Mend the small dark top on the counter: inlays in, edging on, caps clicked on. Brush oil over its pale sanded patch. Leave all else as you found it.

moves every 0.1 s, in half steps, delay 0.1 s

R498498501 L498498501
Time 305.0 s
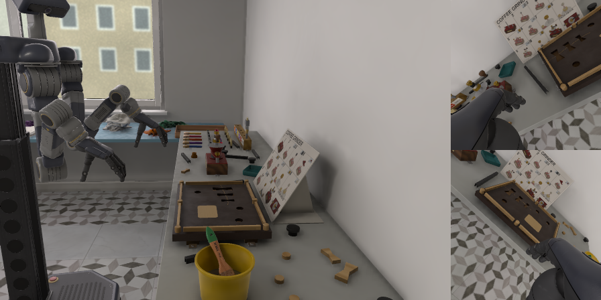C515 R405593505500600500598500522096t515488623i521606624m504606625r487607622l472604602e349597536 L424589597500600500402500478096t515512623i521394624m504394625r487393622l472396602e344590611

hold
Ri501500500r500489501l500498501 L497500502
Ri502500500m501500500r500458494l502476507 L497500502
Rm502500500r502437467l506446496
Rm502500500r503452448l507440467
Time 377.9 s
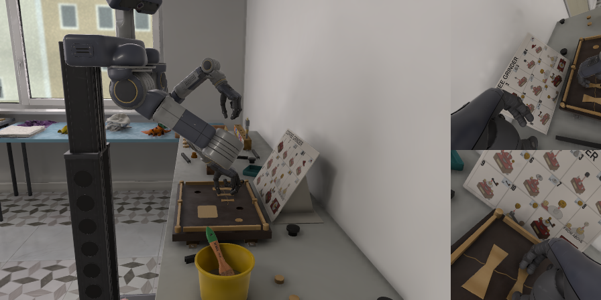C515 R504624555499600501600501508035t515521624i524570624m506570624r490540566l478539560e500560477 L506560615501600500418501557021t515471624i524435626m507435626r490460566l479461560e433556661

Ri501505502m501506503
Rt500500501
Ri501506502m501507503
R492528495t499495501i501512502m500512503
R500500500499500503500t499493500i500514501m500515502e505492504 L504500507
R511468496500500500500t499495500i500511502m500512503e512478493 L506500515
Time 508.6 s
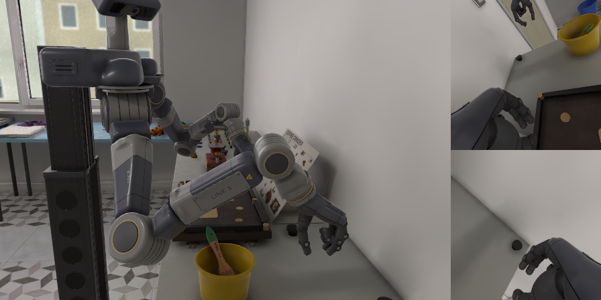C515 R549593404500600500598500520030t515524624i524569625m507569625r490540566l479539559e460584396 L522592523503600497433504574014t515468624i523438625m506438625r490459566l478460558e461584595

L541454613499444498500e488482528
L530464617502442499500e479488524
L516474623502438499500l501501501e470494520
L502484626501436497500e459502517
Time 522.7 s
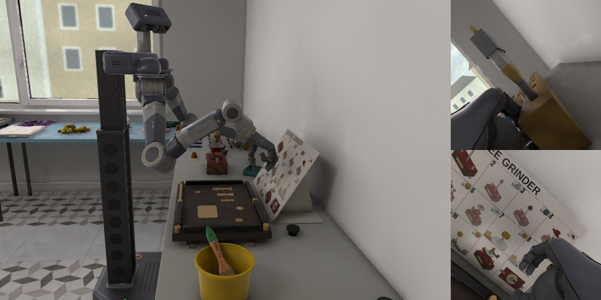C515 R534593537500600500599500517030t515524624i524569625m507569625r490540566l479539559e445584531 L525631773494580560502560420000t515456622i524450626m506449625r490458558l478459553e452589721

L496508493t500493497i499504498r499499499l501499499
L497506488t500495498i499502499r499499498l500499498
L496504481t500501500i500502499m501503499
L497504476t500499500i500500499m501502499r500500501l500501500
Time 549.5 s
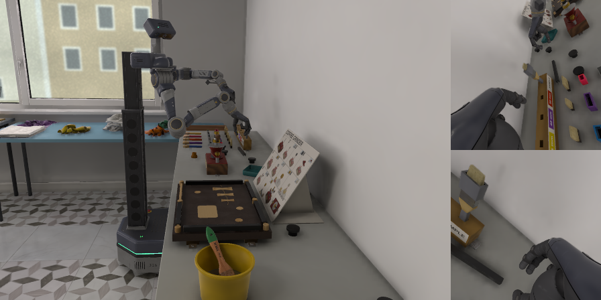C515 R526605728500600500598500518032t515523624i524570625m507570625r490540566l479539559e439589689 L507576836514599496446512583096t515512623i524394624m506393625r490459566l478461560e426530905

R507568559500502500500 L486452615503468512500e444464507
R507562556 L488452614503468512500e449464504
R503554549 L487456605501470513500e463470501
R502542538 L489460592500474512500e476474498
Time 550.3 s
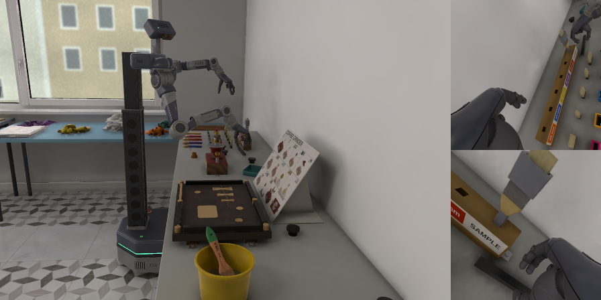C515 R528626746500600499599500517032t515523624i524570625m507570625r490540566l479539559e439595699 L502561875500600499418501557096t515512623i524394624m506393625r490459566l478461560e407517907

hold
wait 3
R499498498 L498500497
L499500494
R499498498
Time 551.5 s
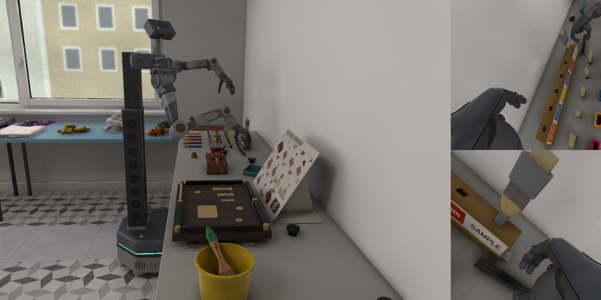C515 R528626746500600499599500517032t515523624i524570625m507570625r490540566l479539559e439595700 L503561875500600500418500557096t515512623i524394624m506393625r490459566l478461560e407517907

R499526498503502501500
R501526497t500504500i500496500m500496500
R501524497i500495500m500495500
R499520498t500504500i500495500m500495500
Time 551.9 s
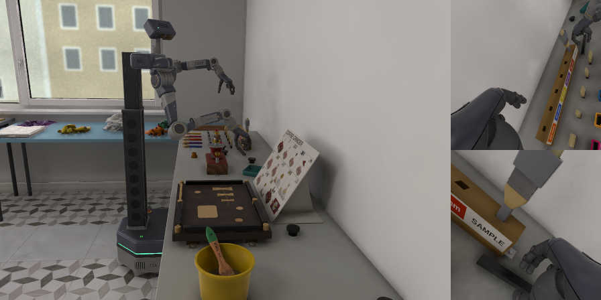C515 R529631746500600501599500516030t515524624i524569625m507569625r490540566l479539559e437597701 L503561875500600500418500557096t515512623i524394624m506393625r490459566l478461560e407517907

R499512498t500504500i500495500m500495500
Ri500495500m500495500
Rt500503500i500495500m500495500
Rt500503500i500494500m500495500
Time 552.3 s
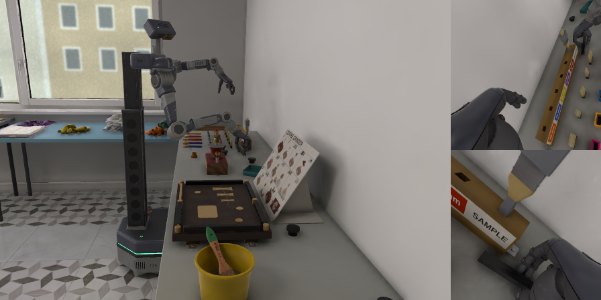C515 R529634746500600501599500516018t515529624i524562626m507562625r490540566l479539559e436597702 L503561875500600500418500557096t515512623i524394624m506393625r490459566l478461560e407517907

Rt500504500i500494500m500495500
Rt500499500i500494500m500495500
Rt500505499i499498499m499498499
Rt501514496i499495497m499496497r500500498l500500498
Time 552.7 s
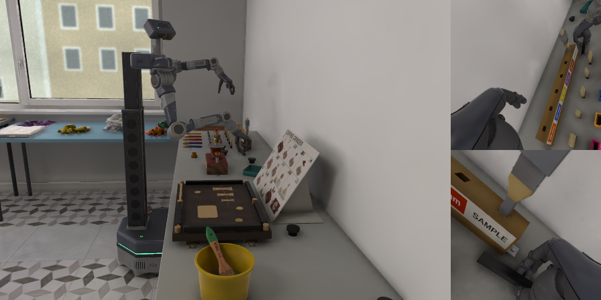C515 R529634746500600501599500516012t515530625i524557626m507557626r490540566l479539559e436597701 L503561875500600500418500557096t515512623i524394624m506393625r490459566l478461560e407517907

Rt502522493i498493496m499494496r500500497l501500497
Ri498491496m500492496r500500497
Ri498490497m500491496r500500497l501501497
R497498499r500500497
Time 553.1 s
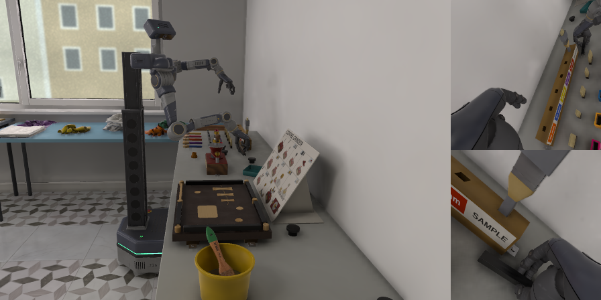C515 R529634746500600501599500516010t515532624i523557625m506557625r490540563l479539557e436597701 L503561875500600500418500557096t515512623i524394624m506393625r490459566l478461560e407517907

R497490499r500500497l500500498
R497474499i498490496r500500497l500500498
R496450498
R492422498r500501497l500501498
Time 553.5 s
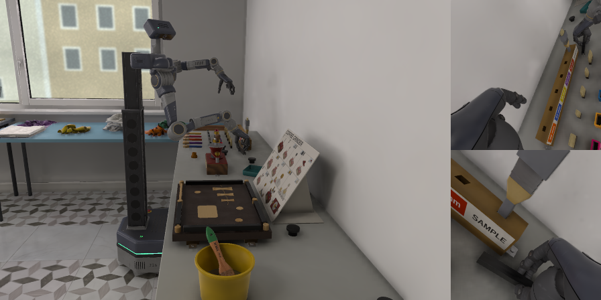C515 R529632746500600501599500516010t515532624i524557626m507557625r490540560l479540554e437597701 L503561875500600500418500557096t515512623i524394624m506393625r490459566l478461560e407517907

R470408497e518484480
R438414493
R407434488t502520493r499501499l500501499
R387464485e421532519
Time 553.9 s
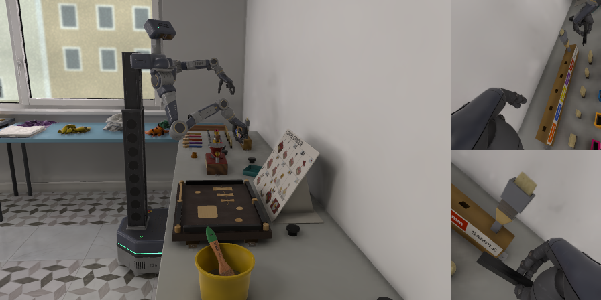C515 R522614745500600501599500516010t515532624i524557625m507557625r490541557l479541552e438595698 L503561875500600499418500557096t515512623i524394624m506393625r490459566l478461560e407517907

R392486487e409534535
R419496492r500502499 L497498499
R443500494
R452502493e446514546
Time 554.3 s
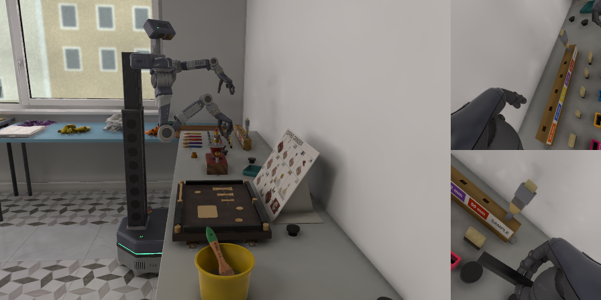C515 R501609743501600501599499516010t515532624i524557625m507557625r490542556l478542551e420602705 L502560875500600500418501557096t515512623i524394624m506393625r490459566l478461560e407517907

R455500494498500501500e453506523
R458498495e465494479
R463500496e477486453
R479502496
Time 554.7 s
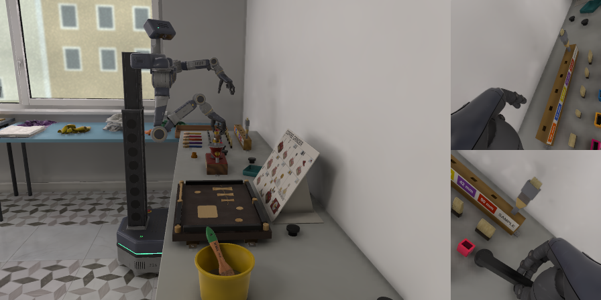C515 R490609742501600500599499516010t515532624i524557625m507557625r490543556l478542551e408602706 L503561875500600499418500557096t515512623i524394624m506393625r490459566l478461560e407517907

R492502498
hold
hold
hold
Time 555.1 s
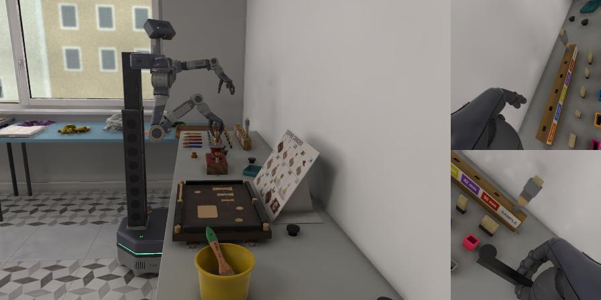C515 R489609742500600500599500516010t515532624i524557625m507557625r490543556l478542551e408602705 L503561875500600500418500557096t515512623i524394624m506393625r490459566l478461560e407517907

Le506522503
Le510540506
Le509534504
hold
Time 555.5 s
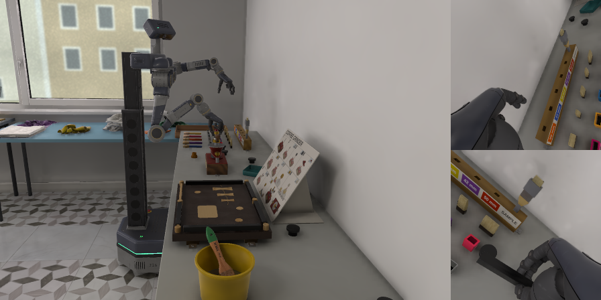C515 R489609742500600500599500516010t515532624i524557625m507557625r490543556l478542551e408602705 L503560875500600499418501557096t515512623i524394624m506393625r490459566l478461560e408522908

hold
hold
B499498500
B495492500
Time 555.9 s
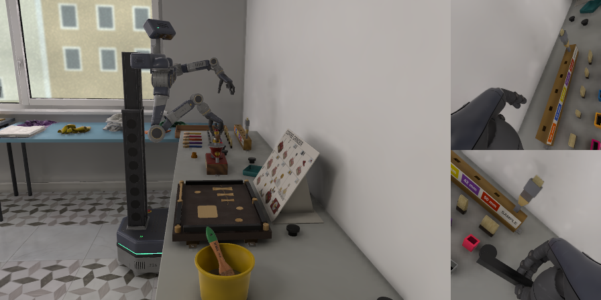C515 R489609742500600500599500516010t515532624i524557625m507557625r490543556l478542551e408602705 L503561875500600500418500557096t515512623i524394624m506393625r490459566l478461560e408524908

B488483500
B482474500
R494498490 B477466500
B473459500
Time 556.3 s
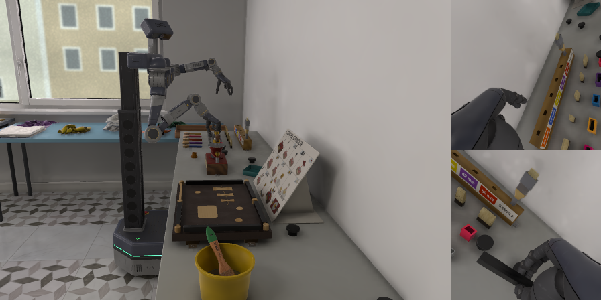C515 R484609734500600500599500516010t515532624i524557625m507557625r490543556l478542551e404602697 L498561867500600499418500557096t515512623i524394624m506393625r490459566l478461560e404523901

Rt503520493 B469454500
B466450501
B464447501
B463445500
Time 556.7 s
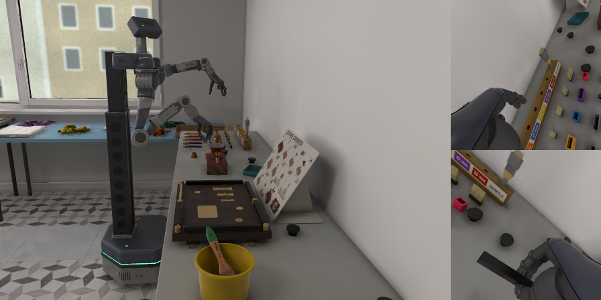C515 R472609711500600500599500516010t515532624i524557625m507557625r490543556l478542551e393602677 L486561844500600499418500557096t515512623i524394624m506393625r490459566l478461560e393523880

B463445500
B464447500
B466450500
B469454500
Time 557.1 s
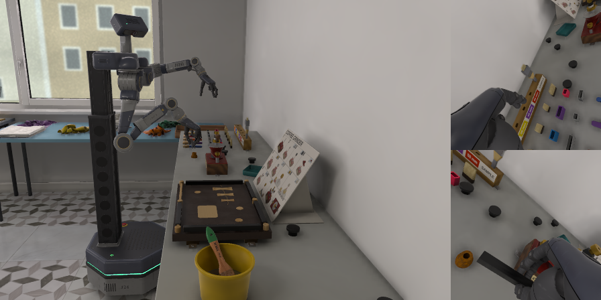C515 R456609683500600500599500516010t515532624i524557625m507557625r490543556l478542551e376602646 L470560815500600500418500557096t515512623i524394624m506393625r490459566l478461560e376523849

B472459500
B477466500
B482474500
B488483500
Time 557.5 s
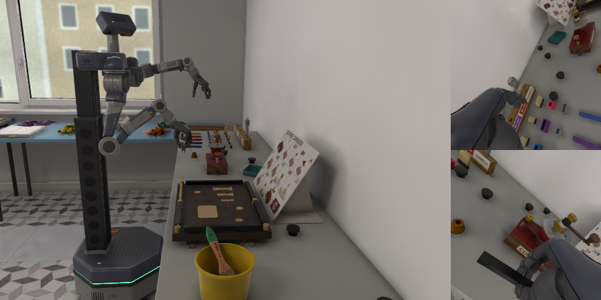C515 R448609667500600501599500516010t515532624i524557625m507557625r490543556l478542551e368602632 L462560800500600500418500557096t515512623i524394624m506393625r490459566l478461560e369523835

B494491500
hold
hold
hold
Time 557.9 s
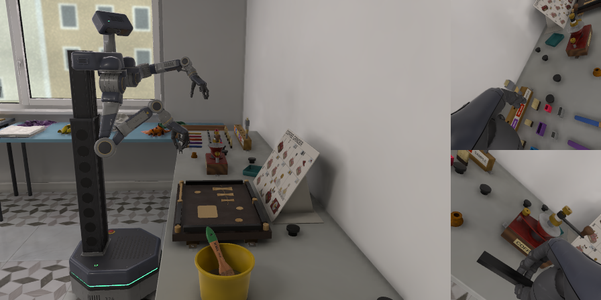C515 R446609664500600500599500516010t515532624i524557625m507557625r490543556l478542551e365602627 L460560797500600500418500557096t515512623i524394624m506393625r490459566l478461560e366523830

hold
hold
hold
hold
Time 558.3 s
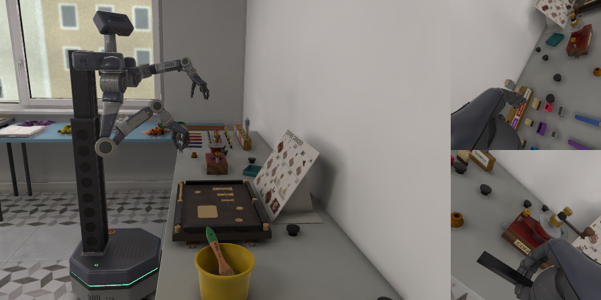C515 R446609664500600500599500516010t515532624i524557625m507557625r490543556l478542551e366602627 L460560797500600500418501557096t515512623i524394624m506393625r490459566l478461560e365523830

hold
hold
hold
R498496497
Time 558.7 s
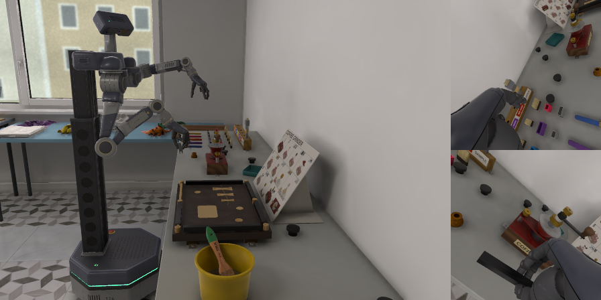C515 R446609664500600500599500516010t515532624i524557625m507557625r490543556l478542551e366602627 L460561797500600500418500557096t515512623i524394624m506393625r490459566l478461560e366523830

R498484489e512500500
R501474478
R505478446
R510488411500502500500
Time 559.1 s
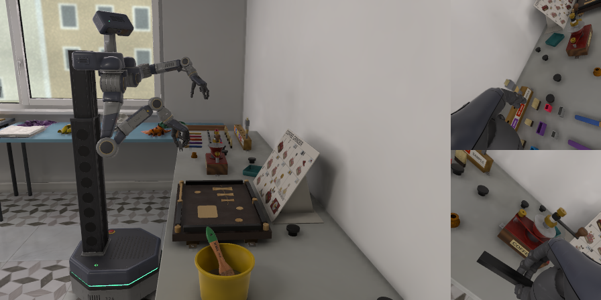C515 R447605661500600500599500517010t515532624i524557625m507557625r490543556l478542551e367602627 L460561797500600500418500557096t515512623i524394624m506393625r490459566l478461560e366523830

R514500385500504500500
R515508375
R515512373499502498500
R517514372499504498500e495494487
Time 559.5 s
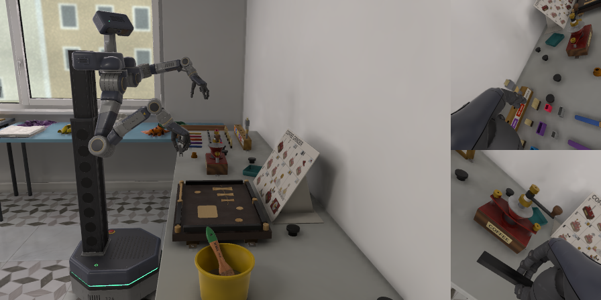C515 R450606636500600500599500515010t515532624i524557625m507557625r490543556l478542551e363599621 L460560797500600500418500557096t515512623i524394624m506393625r490459566l478461560e365523830

R515514373e515504505
R516514377500502500500e531506505
R515514375498504501500e537500497
R515514373e536490479
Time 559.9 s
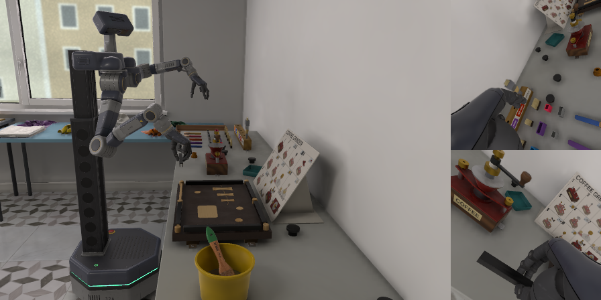C515 R454609605499600501599500512010t515532624i524557625m507557625r490543556l478542551e368599619 L460560797500600500418500557096t515512623i524394624m506393625r490459566l478461560e366523830

R517514374499502498500
R517514374499504498500
R515512375
R516512377
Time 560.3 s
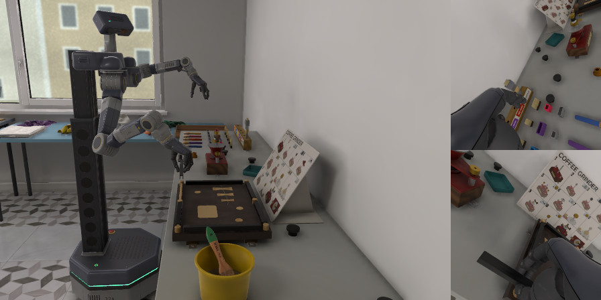C515 R458612581500600501599500510010t515532624i524557625m507557625r490543556l478542551e372594611 L460560797500600500418500557096t515512623i524394624m506393625r490459566l478461560e365523830

R515514384497504499500
R513518400e522458455
R509520432
R503520461
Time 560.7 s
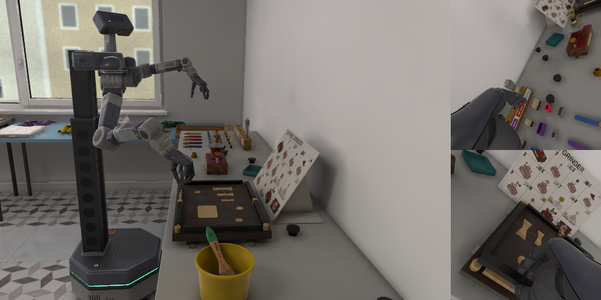C515 R461616557500600500600500509010t515532624i524557625m507557625r490543556l478542551e377585599 L460560797500600500418500557096t515512623i524394624m506393625r490459566l478461560e365523830

R498512485
hold
R498498501
hold
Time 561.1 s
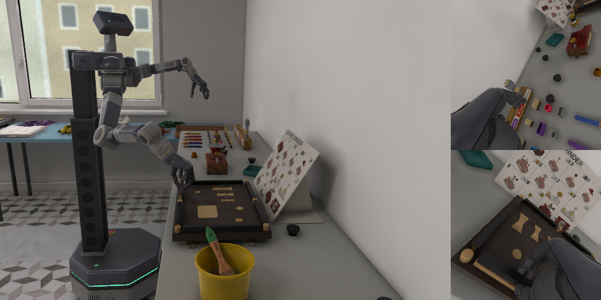C515 R461618554500600500600500509010t515532624i524557625m507557625r490543556l478542551e379583597 L460560797500600500418500557096t515512623i524394624m506393625r490459566l478461560e365523830

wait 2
R494500501502502499500
R489502502502504499500
R491504501
R496506500500502500500
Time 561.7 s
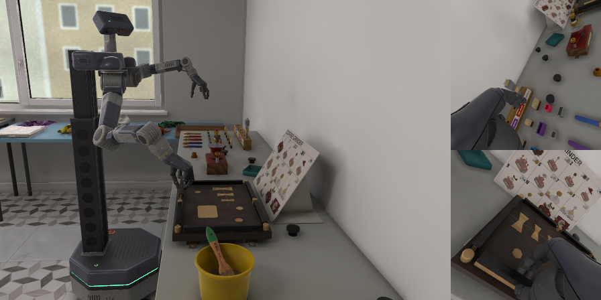C515 R461618554500600500600500507010t515532624i524557625m507557625r490543556l478542551e378584598 L460560797500600500418500557096t515512623i524394624m506393625r490459566l478461560e365523830

R498506501
R498506501
R498504501
R498504501
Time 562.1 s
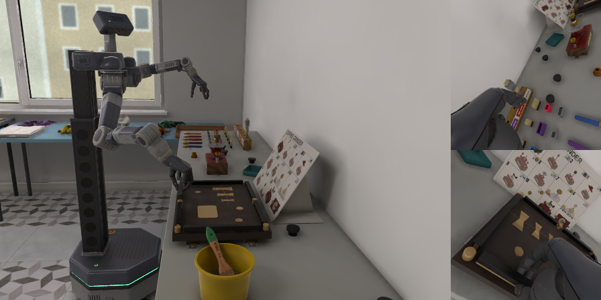C515 R460620554500600500600500506010t515532624i524557625m507557625r490543556l478542551e378584598 L460560797500600500418500557096t515512623i524394624m506393625r490459566l478461560e365523830

hold
hold
hold
R498504501t504522492i498489496m499489495
R498508501t504524490i498488495
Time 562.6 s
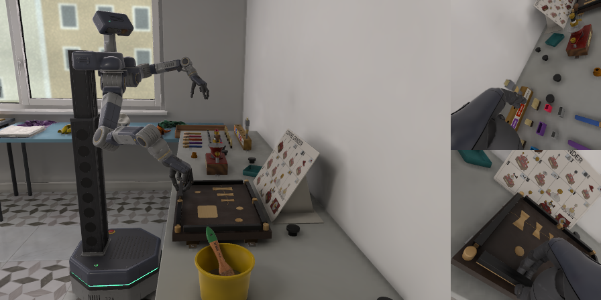C515 R460620554500600500600500506010t515532624i524557625m507557625r490543556l478542551e378584599 L460560797500600500418500557096t515512623i524394624m506393625r490459566l478461560e366523830

R498512501t504525490m498488494
R497516502
R497518502
R498520501m500489495
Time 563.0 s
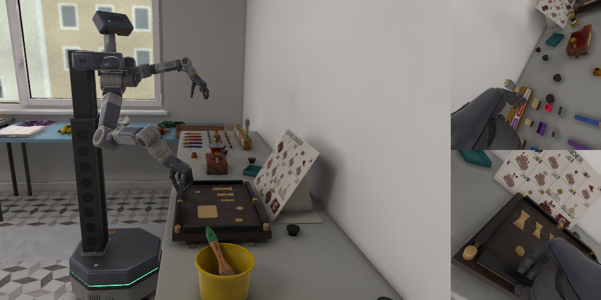C515 R460621554501600500600499506009t515533624i524556625m505557625r490543556l478542551e378585599 L460560797500600500418501557096t515512623i524394624m506393625r490459566l478461560e366523830

hold
hold
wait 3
R498510501t502513496i498494498m499494498
R498506501t500501500i500499500m500499500
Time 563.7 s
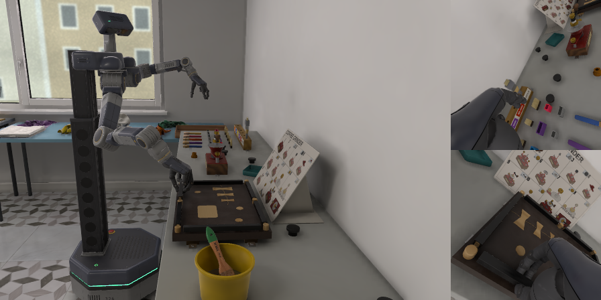C515 R460622554501600500600499506009t515532624i524556625m507557625r490543556l478542551e378585599 L460561797500600499418501557096t515512623i524394624m506393625r490459566l478461560e366523830

R498502501t500499500i500502500m500501500
R497500499t500498500i500503500m500503500
R497498499t500497500i500504500m500504500
R497492499t500496500i500507500m500507500r500499502l500499501
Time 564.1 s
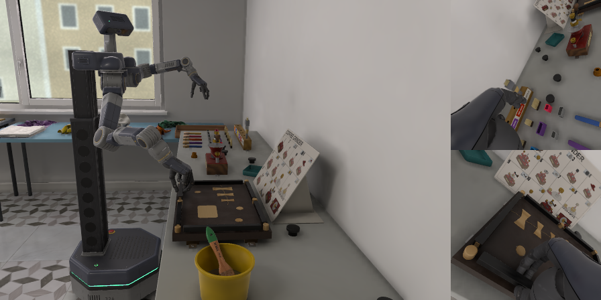C515 R460622554500600500600500506016t515529624i524560625m507560625r490543556l478542551e378585599 L460560797500600500418500557096t515512623i524394624m506393625r490459566l478461560e366523830

R498476501i500506500r500496504l501497503
R498464501t500506500i499495500m500495500r500497510l501498508
R500472500t500506500i499495500m500496500
R503488501t500506500i500494500m500495500
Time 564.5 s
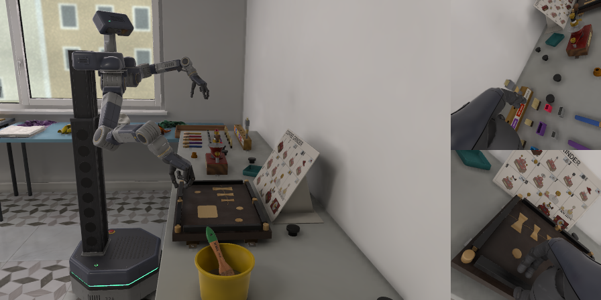C515 R460617554500600500600500506017t515529624i524561626m507561625r490540563l479539557e378584598 L460560797500600500418500557096t515512623i524394624m506393625r490459566l478461560e365523830

R504498502500498500500t500505500i500495500m500495500
Ri500495500
R498498501500498500500t500504500i500494500m500495500
Rt500504500i500495500m500495500
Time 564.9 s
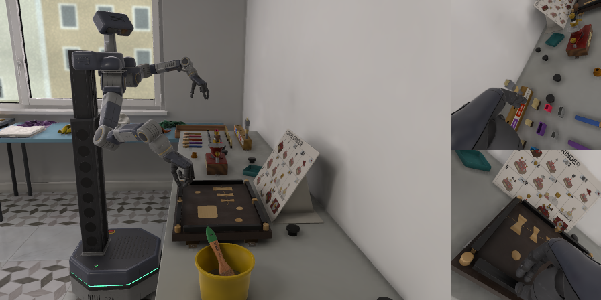C515 R461616554500600500600500507005t515535624i524554626m507555625r490540566l479539559e379583597 L460560797500600500418500557096t515512623i524394624m506393625r490459566l478461560e365523830

R498500501t500504500
R498502501t500504500
R498506501t500505500
R497508499t500503499i499498499m499498499r500500499
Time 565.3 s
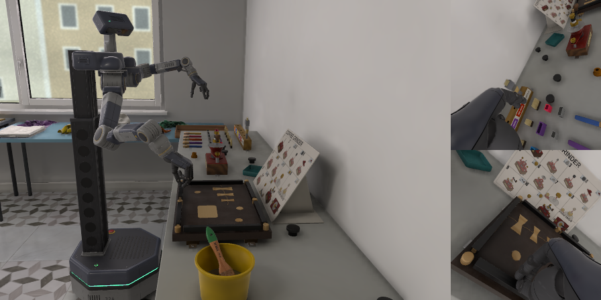C515 R461617554500600500600500508000t515540625i524551626m507551625r490540566l479539559e379583597 L460560797500600500418500557096t515512623i524394624m506393625r490459566l478461560e365523830

R497512499t500506498i499496499m499496499r500500497l500500498
R498518501t500504499i499498499m500497499
R497530502t500505498i499497499m500497499r500500497l500500497
R496542500t500506498r500500497
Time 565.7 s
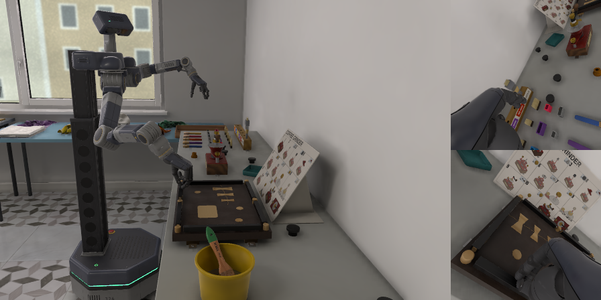C515 R461618554501600500600499507000t515541624i523550625m506549625r490540563l479540557e379584598 L459560797500600500418501557096t515512623i524394624m506393625r490459566l478461560e366523830

R496546500t501506498r500500497l501501498
R497552502l501501498
R497554502r500501498l500501498
R498556501e494510506
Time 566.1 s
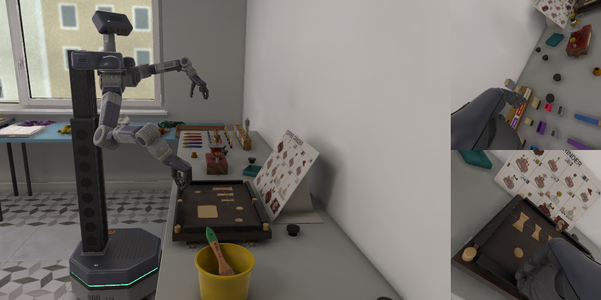C515 R460619554502600499600498507000t515542624i523550626m506549625r490540560l479540554e379584599 L459561798501600499418501557096t515512623i524394624m506393625r490459566l478461560e366523830

Rl500500499
Rr500501499
hold
hold
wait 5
